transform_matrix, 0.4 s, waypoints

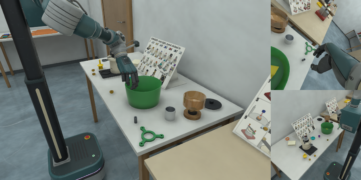R 335 -429 940, -2 0 -100, 8 -100 0, 32, tips 14 23 124, 24 70 125, 6 70 126, -10 40 66, -22 39 59. Base. Camera 36 -1141 1333, 36 80 -48, 90 -43 -4
matrix: 0.996 0.084 -0.020 0.335 0.084 -0.996 -0.004 -0.429 -0.020 0.002 -1.000 0.940; gripper: 0.032; thumb: 0.014 0.023 0.124; index: 0.024 0.070 0.125; middle: 0.006 0.070 0.126; ring: -0.010 0.040 0.066; little: -0.022 0.039 0.059
base: 0.000 0.000 0.000

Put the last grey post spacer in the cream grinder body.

matrix: 0.998 0.065 -0.023 0.327 0.064 -0.998 -0.008 -0.468 -0.023 0.006 -1.000 0.850; thumb: 0.015 0.023 0.124; ring: -0.010 0.041 0.065; little: -0.021 0.039 0.059
base: 0.001 0.000 0.000
